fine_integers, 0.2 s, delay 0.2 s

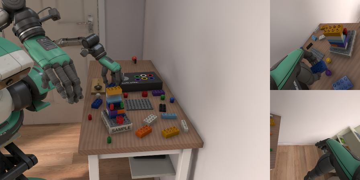R 537 -4 285, 0 0 -100, 100 0 0, 96, tips 15 -12 123, 21 106 124, 4 106 125, -13 107 122, -28 104 102. L 397 428 102, 1 0 -100, -98 -22 -1, 26, tips 15 -25 124, 23 -66 125, 6 -66 125, -10 -42 56, -22 -42 51. Base. Camera 948 -372 537, -43 80 -43, 87 48 4
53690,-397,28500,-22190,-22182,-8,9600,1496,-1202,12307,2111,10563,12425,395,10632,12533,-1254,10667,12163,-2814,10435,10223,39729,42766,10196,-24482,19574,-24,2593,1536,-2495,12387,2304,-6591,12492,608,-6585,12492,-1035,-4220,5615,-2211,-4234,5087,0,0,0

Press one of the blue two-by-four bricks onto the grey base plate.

53541,-151,28558,-22211,-22212,8,9600,1492,-1200,12307,2112,10562,12425,393,10631,12533,-1256,10666,12164,-2815,10434,10224,39595,42913,10151,-24484,19573,-82,1127,1738,-5007,11570,2162,-5367,12140,561,-5326,12004,-1008,-4202,5646,-2173,-4235,5070,798,-1022,-494
